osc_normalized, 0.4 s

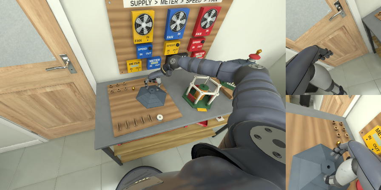R 553 -297 90, -13 12 -98, 67 74 0, 52, tips 15 13 125, 23 81 125, 6 80 125, -10 40 65, -21 39 59. L 421 340 312, 0 0 -100, -100 0 0, 96, tips 15 12 123, 21 -106 124, 4 -106 125, -13 -107 122, -28 -104 102. Base. Camera 121 -32 600, 59 -27 -76, -41 -91 0

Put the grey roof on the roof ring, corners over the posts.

[0.000, 0.001, -0.046, 0.000, 0.000, 0.000, -0.15, 0.000, 0.000, 0.000, 0.000, 0.000, 0.000, 0.000, 0.000, 0.000, 0.000, 0.000, 0.000, 0.000, 0.000, 0.000, 0.000, 0.000, 0.000, 0.000, 0.000, 0.000, -1.00, 0.000, 0.000, 0.000, 0.000, 0.000, 0.000, 0.000, 0.000, 0.000, 0.000, 0.000, 0.000, 0.000, 0.000, 0.000, 0.000, 0.000, 0.000]
